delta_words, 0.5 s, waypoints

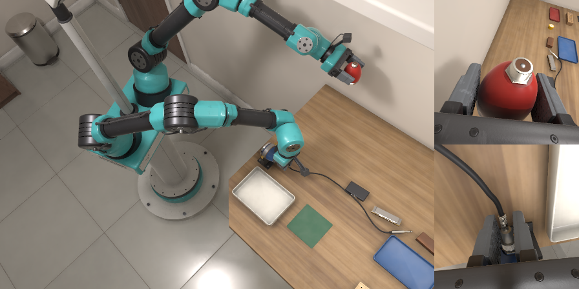R 45 1333 610, -10 99 -4, -71 -10 -69, 18. L 296 1068 810, 75 35 -56, -60 1 -80, 60. Camera 1396, -14 87 47, 99 16 0

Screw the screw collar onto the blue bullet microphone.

R away 1 tipnear 27 tipleft 27 close 18 L up 1 close 10
